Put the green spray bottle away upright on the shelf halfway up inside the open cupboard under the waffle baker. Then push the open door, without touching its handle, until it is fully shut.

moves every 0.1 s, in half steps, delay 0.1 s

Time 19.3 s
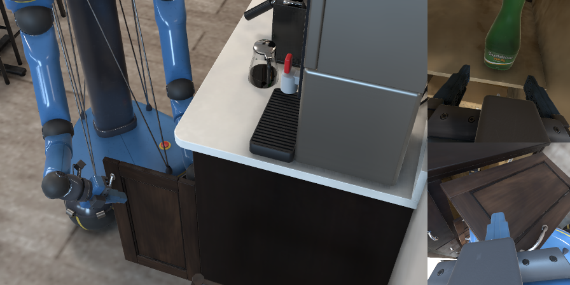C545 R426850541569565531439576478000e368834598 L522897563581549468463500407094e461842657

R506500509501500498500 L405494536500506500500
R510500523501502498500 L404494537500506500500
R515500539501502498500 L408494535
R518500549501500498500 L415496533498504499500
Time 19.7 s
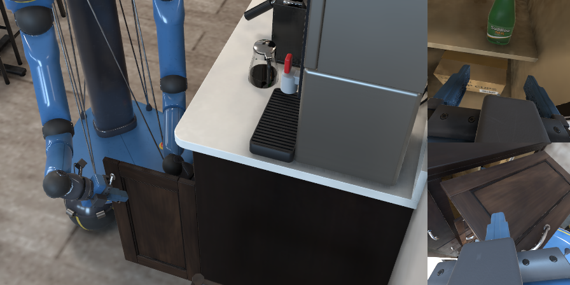C545 R427850544570564531439577479000e368836602 L501895571580549465459500409094e456845669

R516500542503498500500 L436496524500504500500
R511498528503498500500 L461498515500502500500
R506498515 L482500507
hold
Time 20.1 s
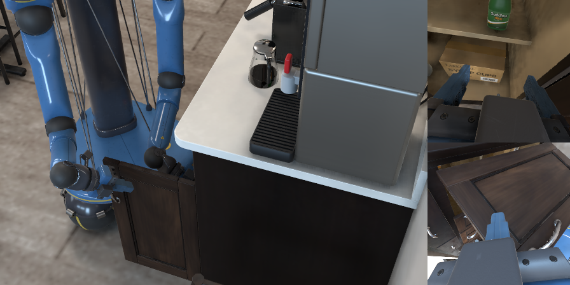C545 R430850552570563533440577480000e369839606 L488895575579548463457500410094e455846674

hold
R500500500
hold
L499502512
R500500503 L499506527502500501500
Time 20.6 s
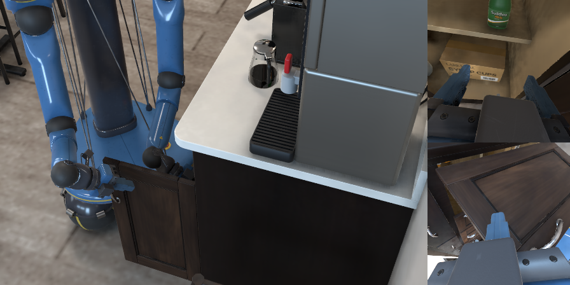C545 R430850553570563533440577480000e369839606 L488895575579548463457500410094e455846674

R504500511 L499510554504498501500
R509500522501498498500 L499516577506496502500
R515500536503496500500 L500520593508496503500
R519500547504496501500 L501520601509494502500
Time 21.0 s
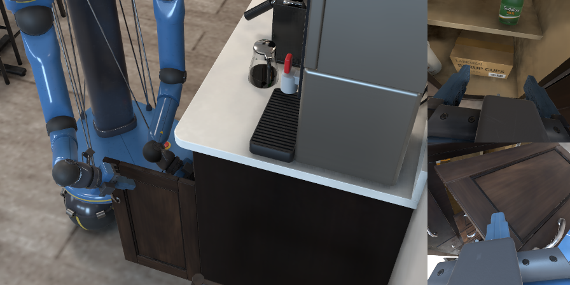C545 R431850556570563534441578480000e369840609 L488898589579551466459503409094e457847687

R523500553503496500500 L501520604509494502500
R525498557504496498500 L503518605509496502500
R532498560506496499500 L506516608509496502500
R540500563506496499500 L509514607509496502500
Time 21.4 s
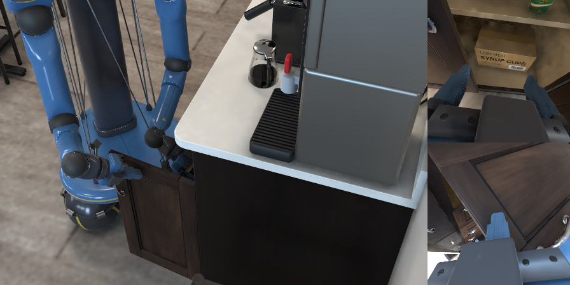C545 R437850568569562538441578480000e369842616 L488902612579554472462508408094e462845705

R549500565504496498500 L510514606510496503500
R556498562504496498500 L514512604510496503500
R562498554504496498500 L515508596509498502500
R565498547502498497500 L513506585509498502500
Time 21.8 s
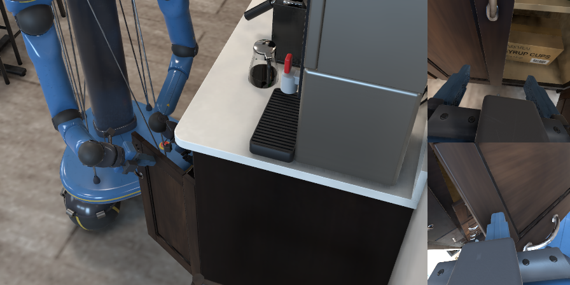C545 R448850582569560542442579481000e371844622 L490904636579558478464514408094e469840721

R568500539502500497500 L511504561
R572500534502500497500 L507504538504498501500
R575498527502500497500 L502502517
R575498520501502496500
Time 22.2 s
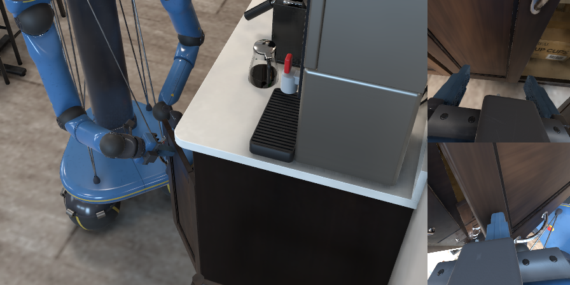C545 R463850590569558543444581482000e376843623 L492905648578559481464517408094e472837726

R573500513501504496500
R572498507501504496500
R567498501501504496500 L500500500
R561498496500504497500
